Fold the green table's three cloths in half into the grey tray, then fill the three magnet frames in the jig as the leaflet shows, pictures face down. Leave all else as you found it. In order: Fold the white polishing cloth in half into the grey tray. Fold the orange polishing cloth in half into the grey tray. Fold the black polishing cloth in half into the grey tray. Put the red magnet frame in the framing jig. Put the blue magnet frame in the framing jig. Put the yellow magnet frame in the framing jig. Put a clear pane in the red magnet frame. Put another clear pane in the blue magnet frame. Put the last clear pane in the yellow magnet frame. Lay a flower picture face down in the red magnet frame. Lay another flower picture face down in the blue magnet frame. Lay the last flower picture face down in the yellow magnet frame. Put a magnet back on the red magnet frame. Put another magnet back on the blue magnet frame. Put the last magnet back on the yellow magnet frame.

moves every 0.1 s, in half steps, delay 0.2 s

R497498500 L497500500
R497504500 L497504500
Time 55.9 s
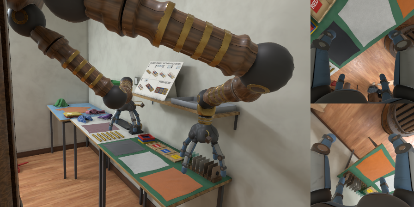C510 R558594468500600500435500576196t500390679i609500679m500609679r391500679e562490368 L457592590500600500565500424195t500610679i610500679m500390679r390500679e458529485

R497518500e499522506 L497518500e499516506
R497534500e501538507 L497534500e501534504
R497544500e501548507 L497546500e501544504
R498546501e498548507 L498548501e499544506
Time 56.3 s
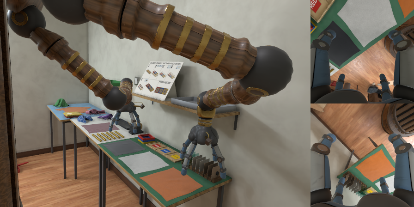C510 R558598467500600500435500576196t500390679i609500679m500609679r391500679e561494369 L457596589500600500566500424195t500610679i610500679m500390679r390500679e458533485

R497544500e498546507 L497546500e499542506
R497534500e501540504 L497534500e501538504
R497516500e501526504 L497518500e504526505
R497502500
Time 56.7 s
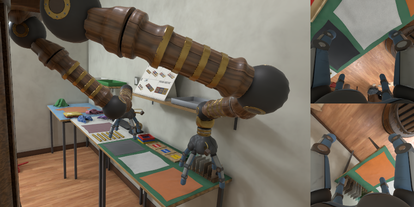C510 R558608468500600500435500576196t500390679i609500679m500609679r391500679e561504369 L457606590500600500566500424195t500610679i610500679m500390679r390500679e458542485

hold
hold
hold
hold
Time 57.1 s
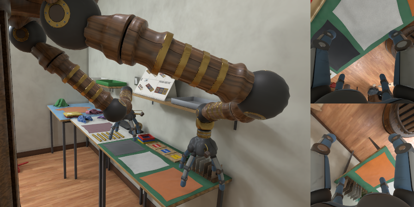C510 R558608467500600500435500576196t500390679i609500679m500609679r391500679e562505368 L457606590500600500565500424195t500610679i610500679m500390679r390500679e458543485

hold
L498500497
L499500496 B501502500
L499498496
L499500496 B501503500
L499500493 B501504500
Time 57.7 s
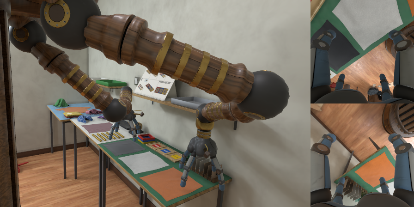C510 R558609468500600500435500576196t500390679i609500679m500609679r391500679e561505369 L458607589500600500566500424195t500610679i610500679m500390679r390500679e458544485

L501498489 B502505500
L501498489 B502505500
L501500489 B502506500
L502500486 B503507500
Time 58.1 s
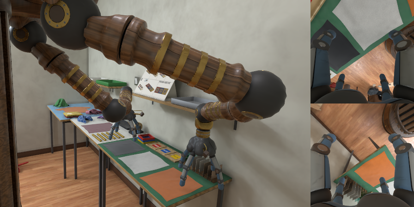C510 R557609469500600500435500576196t500390679i609500679m500609679r391500679e561505370 L458607589500600500566500424195t500610679i610500679m500390679r390500679e457544485

L502500486 B503507500
L503500485 B503507500
L502500483 B503508500
L504498482 B504509500
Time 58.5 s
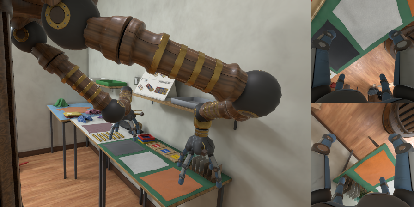C510 R556609473500600500435500576196t500390679i609500679m500609679r391500679e560505374 L458607589500600500565500424195t500610679i610500679m500390679r390500679e456545485

L505500481 B504510500
L504500479 B504511500
L506500478 B504511500
L506500478 B504511500
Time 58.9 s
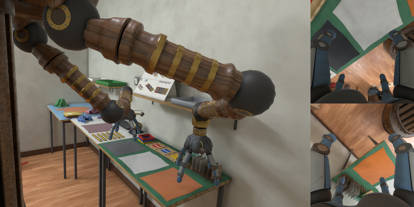C510 R555609477500600500435500576196t500390679i609500679m500609679r391500679e558505379 L458607589500600500566500424195t500610679i610500679m500390679r390500679e454546485

L506500475 B505512500
L508498474 B505512500
L508498474 B505512500
L508500474 B505513500
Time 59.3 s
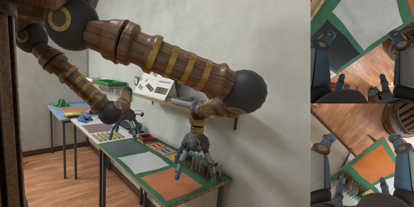C510 R553609481500600500435500576196t500390679i609500679m500609679r391500679e557505382 L458607589500600500565501424195t500610679i610500679m500390679r390500679e453547485

L506500472 B505514500
L506500472e504496479 B505514500
L508500471 B506515500
L510498470 B506515500
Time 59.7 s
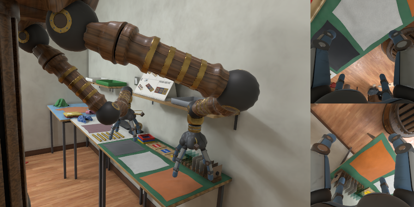C510 R551609488500600500435500576196t500390679i609500679m500609679r391500679e554505390 L458607589500600500565501424195t500610679i610500679m500390679r390500679e450547485

L510498470 B506515500
L508500468 B506515500
L508500468 B506515500
L508500468 B506515500
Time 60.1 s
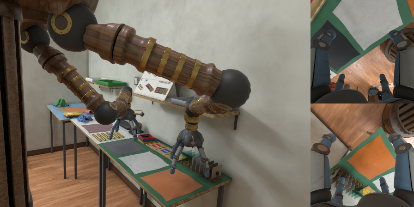C510 R548609495500600500435500576196t500390679i609500679m500609679r391500679e552505397 L458607589500600500566500424195t500610679i610500679m500390679r390500679e447548486

L508498468 B506516500
L508498468 B506516500
L508500468 B506516500
L508500468 B506516500
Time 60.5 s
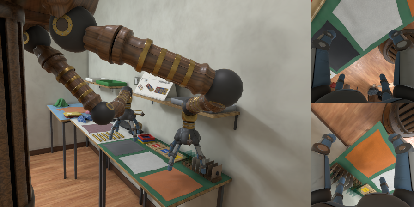C510 R546609501500600500435500576196t500390679i609500679m500609679r391500679e550505402 L458607589500600500566501424195t500610679i610500679m500390679r390500679e444548486

L510500467 B506516500
L510500467 B507516500
L508498468 B507516500
L510498470 B506516500
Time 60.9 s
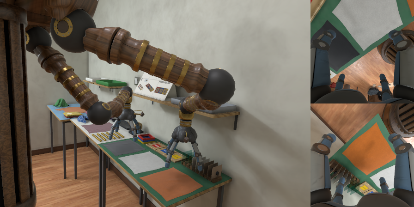C510 R543609509500600500435500576196t500390679i609500679m500609679r391500679e547505411 L458607589500600500565500424195t500610679i610500679m500390679r390500679e439548487

L510500467 B506516500
L510498467 B506516500
L508498468 B506516500
L507500469 B506515500
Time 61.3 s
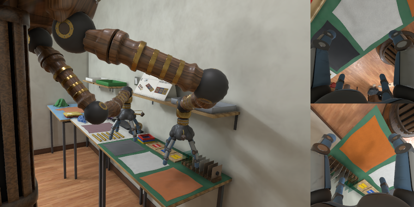C510 R541609516500600500435500576196t500390679i609500679m500609679r391500679e544505418 L458607589500600500565500424195t500610679i610500679m500390679r390500679e435548488

L508500471 B506515500
L510498470 B506515500
L510498470 B506514500
L506500472 B505514500
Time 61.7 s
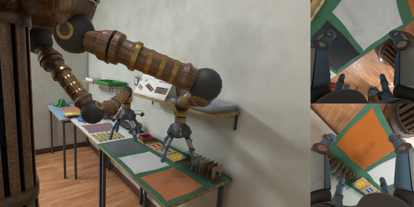C510 R538609523500600500435500576196t500390679i609500679m500609679r391500679e542505425 L458607589500600500566500425195t500610679i610500679m500390679r390500679e431547489

L506500472 B505514500
L506498472 B505513500
L508498474 B505513500
L506500475 B505513500
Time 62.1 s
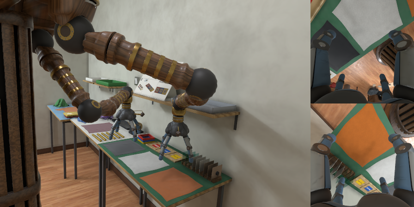C510 R536609529500600500435500576196t500390679i609500679m500609679r391500679e539505431 L458607589500600500565500424195t500610679i610500679m500390679r390500679e427547490

L504500476e502490483 B505512499
L506498478 B505511500
L507498477 B504511500
L506500478 B504510500
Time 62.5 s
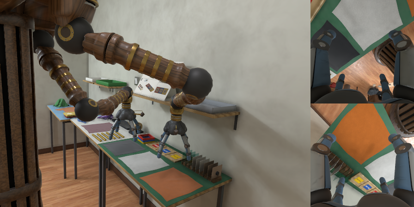C510 R534609534500600500435500576196t500390679i609500679m500609679r391500679e538505436 L458607589500600500565500424195t500610679i610500679m500390679r390500679e425545490

L504500482 B504510500
L504498482 B504509500
L504498482 B503509500
L505498484 B503508500
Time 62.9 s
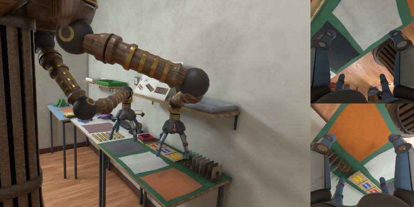C510 R533609539500600500435500576196t500390679i609500679m500609679r391500679e536505441 L458607589500600500565500424195t500610679i610500679m500390679r390500679e422544491

L503498485 B503508500
L502500486 B503507500
L501500489 B502506500
L500500490 B502505500
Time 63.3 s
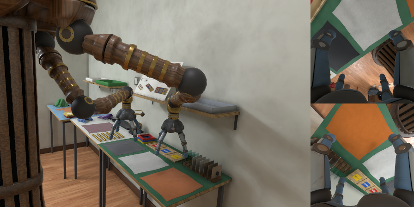C510 R531609543500600500435500576196t500390679i609500679m500609679r391500679e535505444 L458607589500600500565500424195t500610679i610500679m500390679r390500679e419544492

L500498490 B502504500
L501498492 B502504500
L499498493 B501503500
L499500496 B501503500
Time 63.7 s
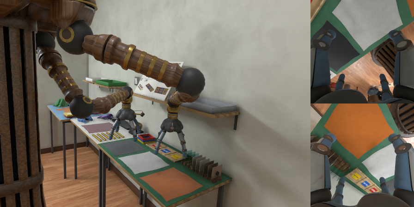C510 R531609545500600500435500576196t500390679i609500679m500609679r391500679e534505446 L458607589500600500565500424195t500610679i610500679m500390679r390500679e418543493

L498500497
hold
L497498500
hold
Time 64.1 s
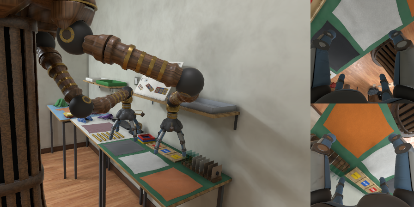C510 R530609546500600500435500576196t500390679i609500679m500609679r391500679e534505447 L458607589500600500565500424195t500610679i610500679m500390679r390500679e418543493

hold
hold
R496500501t500501500i499500500m500499500r501500500 L498500501500504500500t500499500i499500500m500501500r501500500
R494500502500498500500t500507500i494500500m500494500r506500500 L500502500500508500500t500493500i493500500m500507500r507500500
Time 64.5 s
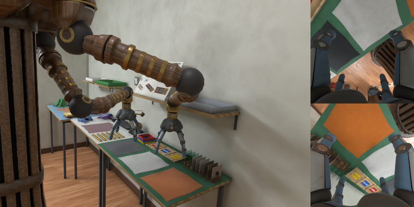C510 R530609546500600500435500576196t500390679i609500679m500609679r391500679e534505447 L458607589500600500565500424195t500610679i610500679m500390679r390500679e418543493

R491502505502496499500t500512500i488500500m500488500r512500500 L501504502500514497500t500488500i488500500m500512500r512500500
R489504506503494500500t500511500i489500500m500489500r511500500 L503506500500520497500t500489500i489500500m500511500r511500500
R486506505501494502500t500508500i489500500m500489500r511500500 L504508502500524497500t500492500i489500500m500511500r511500500
R486508505503494500500t500505500i489500500m500489500r511500500 L506508501500526497500t500495500i489500500m500511500r511500500
